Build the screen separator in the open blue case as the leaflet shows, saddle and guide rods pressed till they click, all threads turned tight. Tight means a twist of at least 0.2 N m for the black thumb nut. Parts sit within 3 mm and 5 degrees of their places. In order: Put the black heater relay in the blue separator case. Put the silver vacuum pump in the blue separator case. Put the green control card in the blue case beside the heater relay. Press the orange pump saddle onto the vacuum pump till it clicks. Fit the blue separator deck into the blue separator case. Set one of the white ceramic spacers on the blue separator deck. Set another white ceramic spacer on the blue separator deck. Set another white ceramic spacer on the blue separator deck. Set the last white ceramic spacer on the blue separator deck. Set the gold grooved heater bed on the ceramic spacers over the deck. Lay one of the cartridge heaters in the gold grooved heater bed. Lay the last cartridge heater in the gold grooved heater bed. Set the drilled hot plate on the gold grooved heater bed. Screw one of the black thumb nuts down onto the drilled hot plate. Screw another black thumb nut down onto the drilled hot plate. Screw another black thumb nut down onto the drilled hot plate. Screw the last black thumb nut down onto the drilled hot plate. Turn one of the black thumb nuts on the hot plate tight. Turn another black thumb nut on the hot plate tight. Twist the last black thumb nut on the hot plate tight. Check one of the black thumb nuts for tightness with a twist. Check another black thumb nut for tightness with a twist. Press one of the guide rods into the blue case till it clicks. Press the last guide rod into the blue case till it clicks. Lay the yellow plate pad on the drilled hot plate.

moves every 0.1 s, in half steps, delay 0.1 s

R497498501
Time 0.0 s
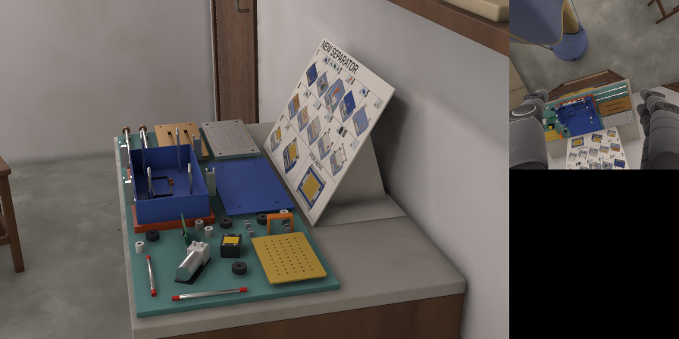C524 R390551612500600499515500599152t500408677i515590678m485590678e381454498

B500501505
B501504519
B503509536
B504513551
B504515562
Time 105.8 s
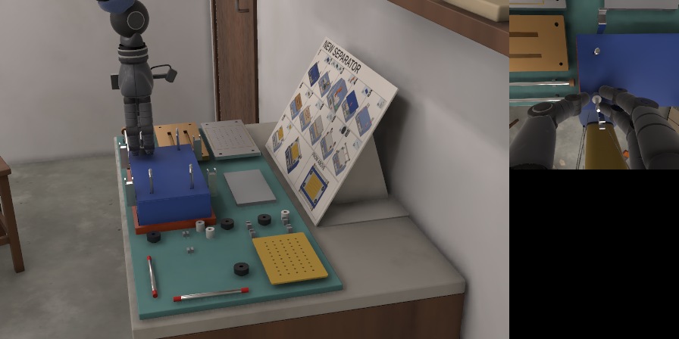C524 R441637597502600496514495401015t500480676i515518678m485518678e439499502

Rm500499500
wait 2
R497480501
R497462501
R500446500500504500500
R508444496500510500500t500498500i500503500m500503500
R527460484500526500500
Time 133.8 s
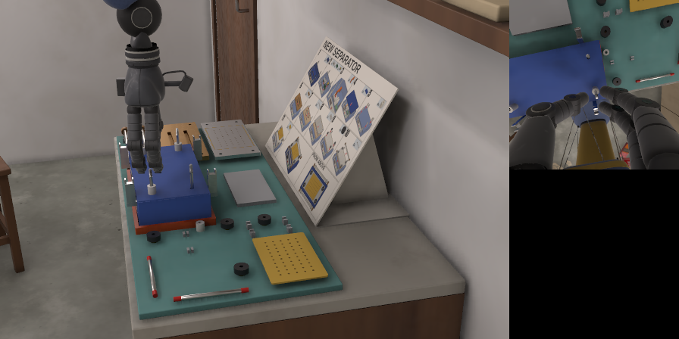C524 R453624549501600494497494400018t500479676i515519678m485520678e431494454

R532484488503538499500
R547492480503554499500
R557496475503566497500e512524472
R562500475503572497500e514526473
R559508476503572497500e518532472
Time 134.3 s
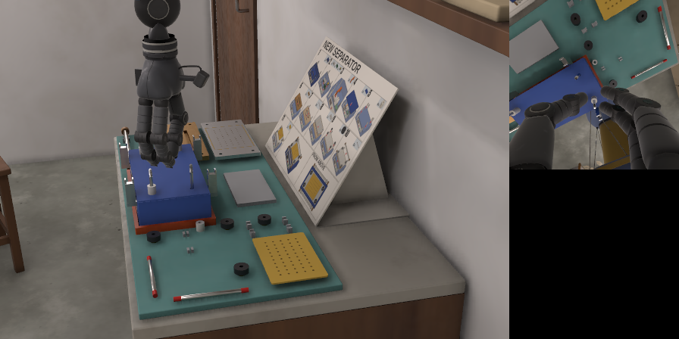C524 R463621545500600497460497408020t500478676i515520678m485521678e431497448

R554530478503564499500e527542478
R544552481503552499500
R527574490501532498500
R510584497501514498500
R497580501e534544505
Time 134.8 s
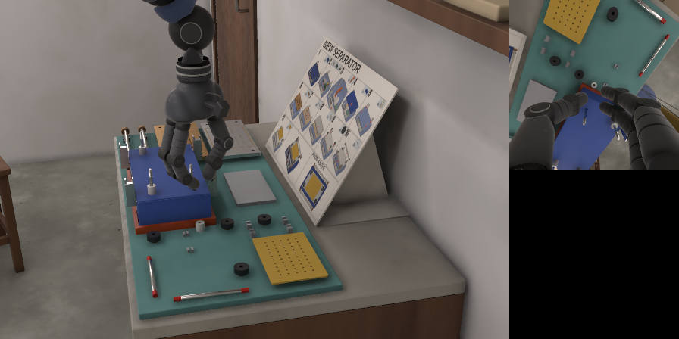C524 R476631539499600499420499440020t500478676i515520678m485521678e438508443

R496566501e525534507
R495544502
R497528501
R497512501
hold
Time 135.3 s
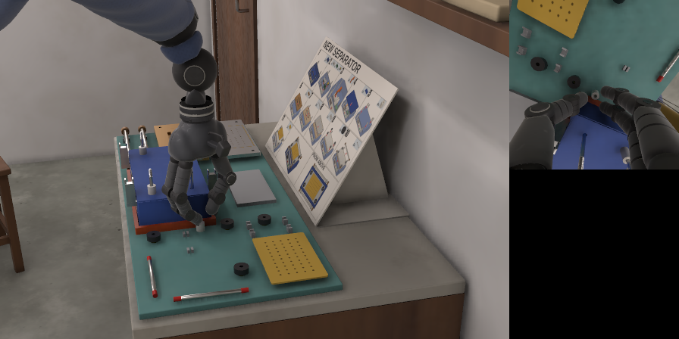C524 R476647539500600500419500441020t500478676i515520678m485521678e444516445

hold
hold
R497508501498502499500
R497518503
R497522503
R495522502500500500500t500502501i500496500m500496500
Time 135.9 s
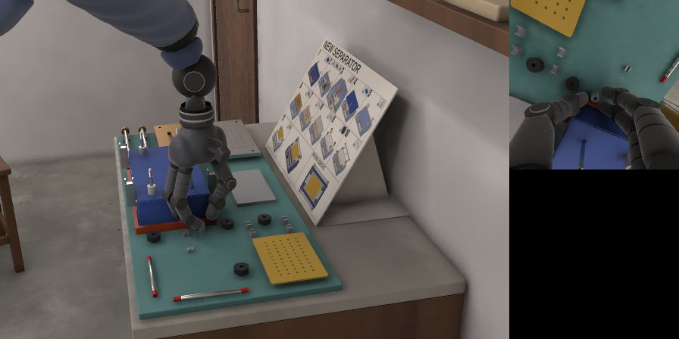C524 R476649540500600499419500442019t500479676i515520678m485521678e446517446

R494522500i500495500m500495500
Rm500495500
Ri500495500m500494500
Rt500501502i500495500m500493499
Ri500495500m500492499
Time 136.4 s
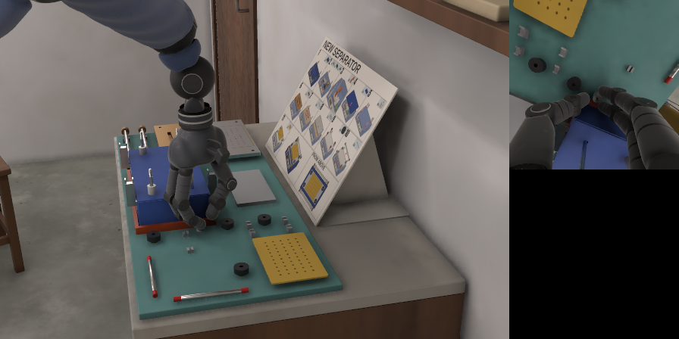C524 R477650540502600501419502442014t500481675i515516678m485519679e446518444

Ri500495500m500491499
Rt500502501i500495500
Ri500495500m500490498
Rt500499501i500499500m500493497
Rt500503500i500498499m500490496
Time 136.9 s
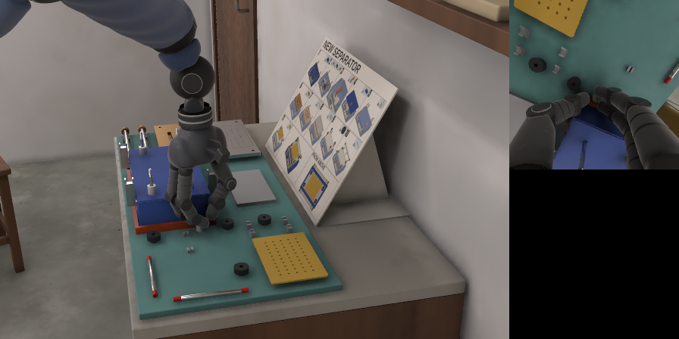C524 R477649540502600501419502442009t500481675i515508678m485517681e446518444

Rt500504499i500498498m500489495
Rm500489496
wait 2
R493504502
R493486502
R495454502e484474503
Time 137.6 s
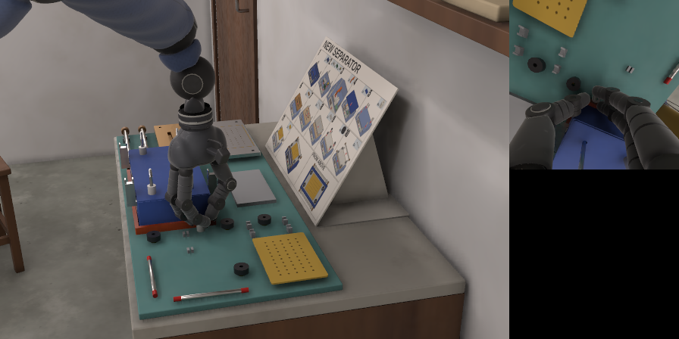C524 R476650540502600500419501441005t500483674i515506676m485515680e446518444

R496420507498498499500e473456499
R493404514498488499500e468450506
R494436513497486501500i500499500e482468509
Re496490507
R500500500t500496502i500503502m500502501
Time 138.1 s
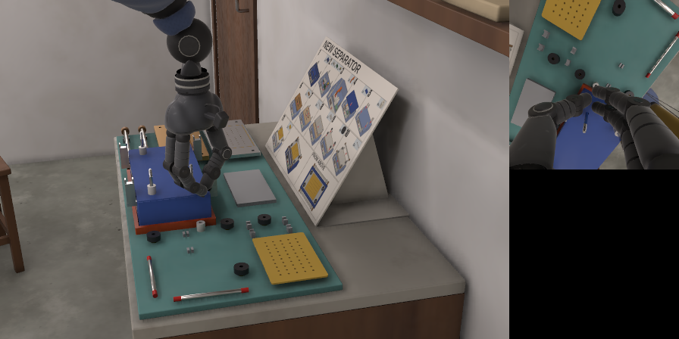C524 R475634541501600499423500437000t500485674i515505676m485506677e439508446

Rt500500502i500501502m500500501
Rt500501502
Rt500501501i500507501m500506501
R498508499500504500500t500496500i500512500m500512500
R500524494500508500500
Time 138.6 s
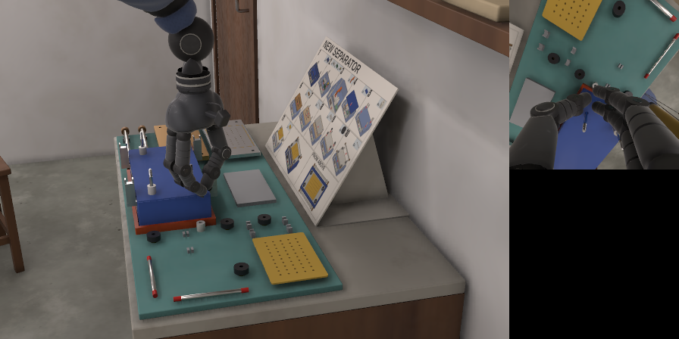C524 R476634541500600498423499436001t500484677i515507678m485508678e439508446

R500544487500514500500
R501554485503516499500
R499548489503512499500
R498534495e512522496
R496518501
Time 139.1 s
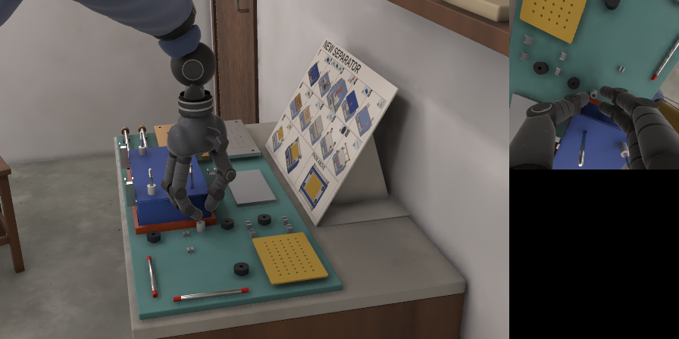C524 R476645538500600500417500445016t500480676i515519678m485519678e443516443

hold
hold
hold
hold
hold
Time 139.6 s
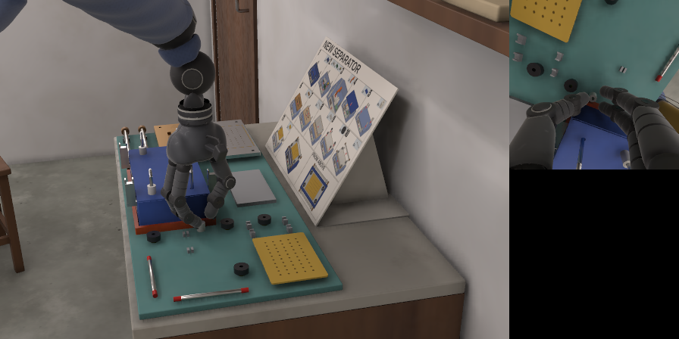C524 R476647538501600500416500445017t500480676i515519678m485519678e444516443

hold
R499502502
R499508502498498499500
R499510504498496499500
R499510504500496500500
R497510501500496500500
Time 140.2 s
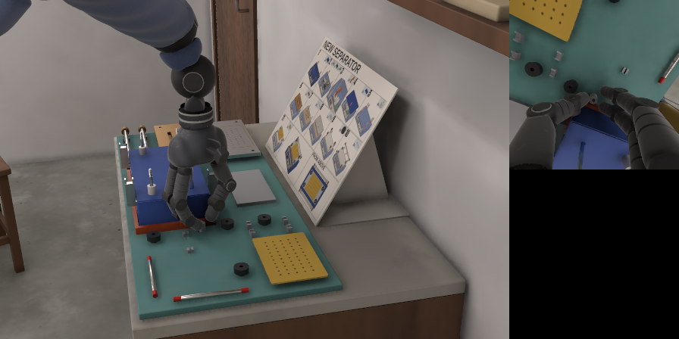C524 R476649538501600499417500444017t500480676i515519678m485519678e445517444

R497510501
R497508501
R499508502
R497504501
hold
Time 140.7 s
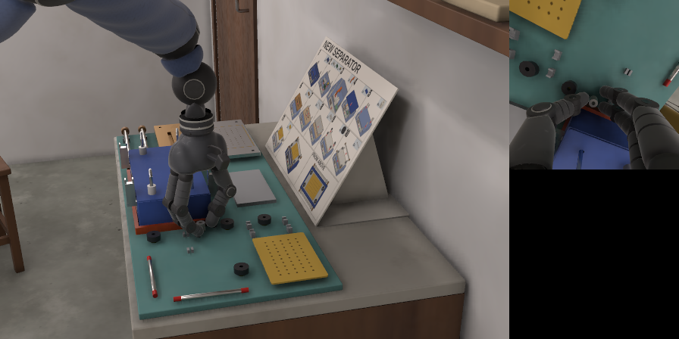C524 R477652538501600499418500442017t500480676i515519678m485519678e446519445

hold
Ri500499500
Rt500504500i500495500m500496500
hold
Rt500504500i500495500
Rt500504500i500495500m500496500
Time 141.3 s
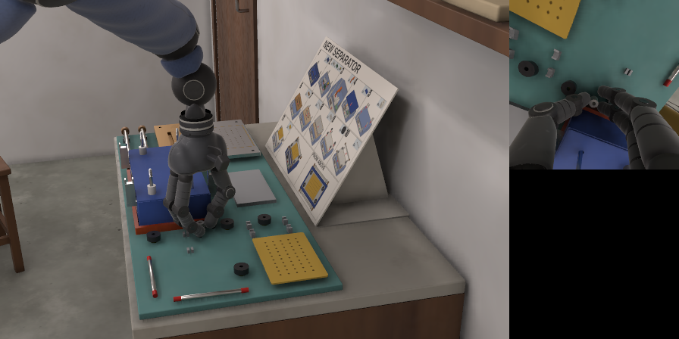C524 R476652538501600499418500442010t500483676i515515678m485516678e446519445

Rt500502500i500495500m500496500
Rt500499500i500495500m500501500
Rt500501500i500499500m500499500
Rt500505499i500498499m500497499
Rt500506498
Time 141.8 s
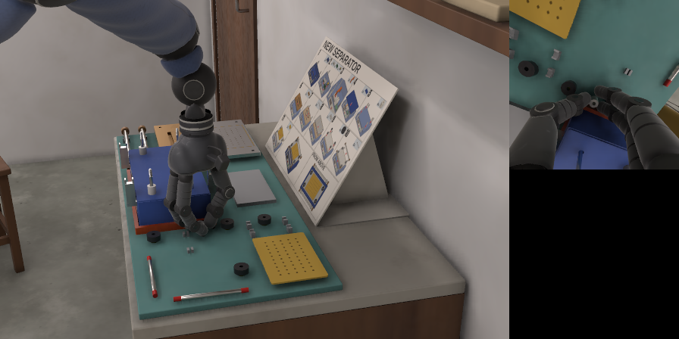C524 R476652538501600499418500442007t500483677i515509678m485516678e446519445

Ri500498499m500495499
Ri500498499
Rm500494498
hold
hold
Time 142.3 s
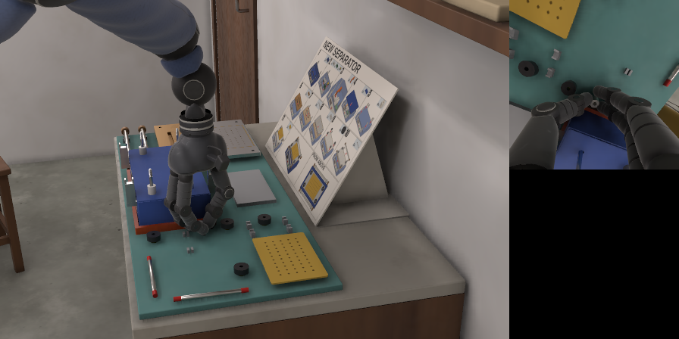C524 R476652538501600499418500442003t500486676i515507677m485516679e446519445

R501492496
R503486491
R508486484
R510492478
R513498475e500522468
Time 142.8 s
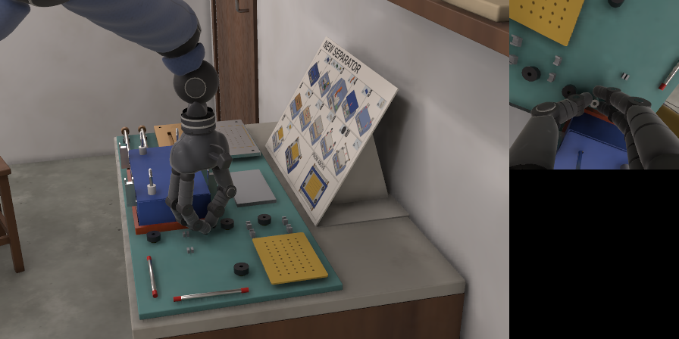C524 R478651535501600499418500442003t500486676i515507677m485515678e445518442

R513500475e507538462
R510500478e507532468
R506502483
R503504492
R499506497
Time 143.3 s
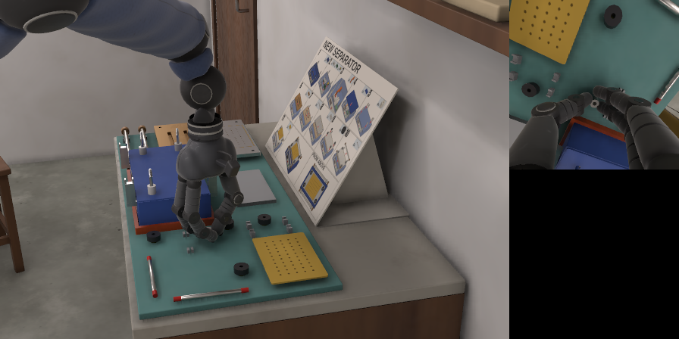C524 R481651529500600499418500442003t500486676i515507677m485515678e445524435

hold
R497500501t500503499m500496498
Rt500501500m500499500
Rt500499500i500501500m500501500
Rt500498500i500503500m500502500
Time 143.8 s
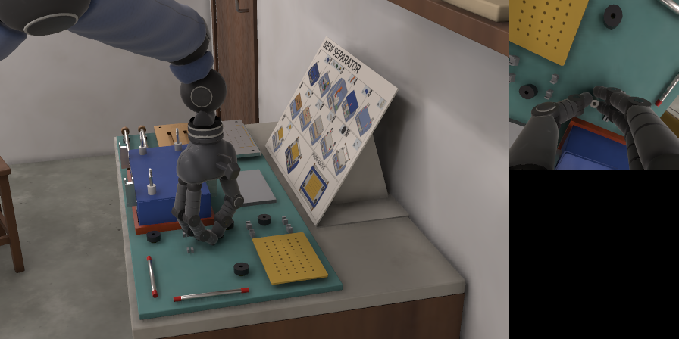C524 R481652529501600499418500442004t500485676i515507677m485516678e446524435

Rt500496500i500504500m500504500
Rt500496500i500505500m500505500
Rt500494500i500510501m500505500
Rt500496500i500509501m500502500
Ri500508501
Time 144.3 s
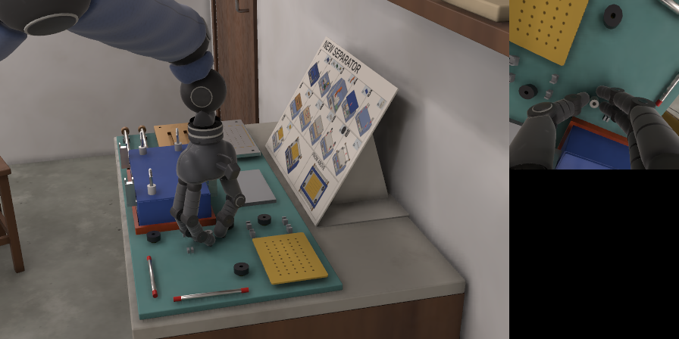C524 R481652529501600499418500442016t500479677i515515677m485521678e446524435

hold
hold
hold
R496498505
R495498509
R494498511
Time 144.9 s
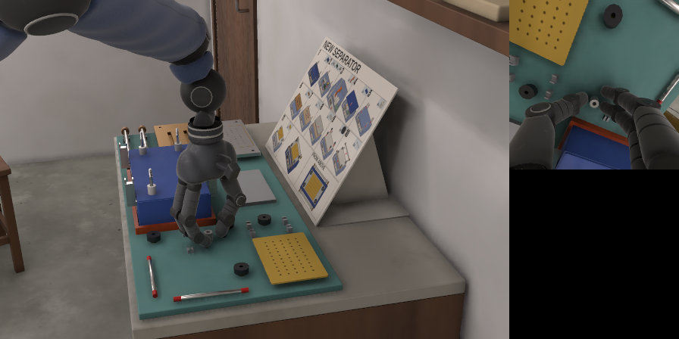C524 R481652530501600499418500442020t500478677i515521678m485521678e446524435

R492500510
R494500506502500501500
hold
hold
Rt500504500i500496500m500495500
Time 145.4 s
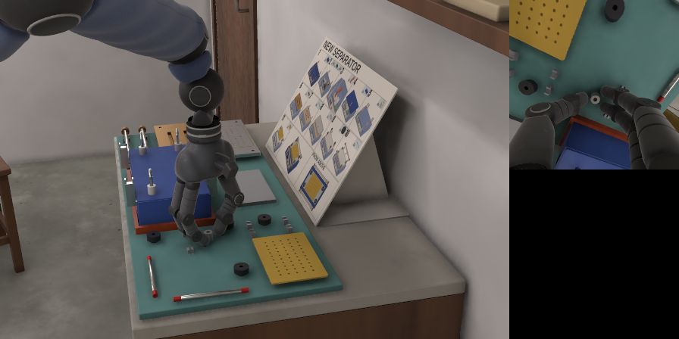C524 R480652531500600500418500443020t500478676i515521678m485521678e446525436

Rt500505500i500495500
Rm500494500
Rt500505500i500495500m500493499
Rt500505500i500495500m500493499
Rt500505500i500495500m500493499
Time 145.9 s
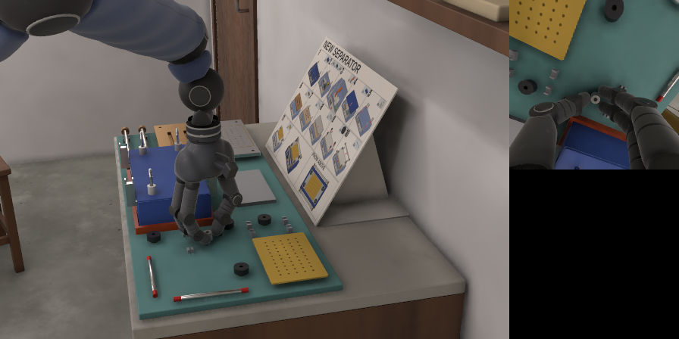C524 R480652531500600500418500442011t500483676i515516678m485518679e446525436

Rt500505500i500495500m500494500
Rt500501500i500495500m500495500
Ri500494500m500494500
Rt500503499i500498499m500498499
Rt500507498i500497498m500497498
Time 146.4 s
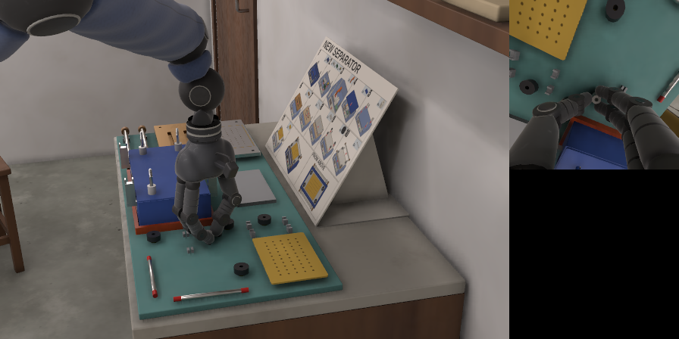C524 R480652531500600500418500442003t500485677i515511679m485511679e446525436

Rt500508497i500497497
Rt500508497i500495498m500496498
hold
hold
R497482501
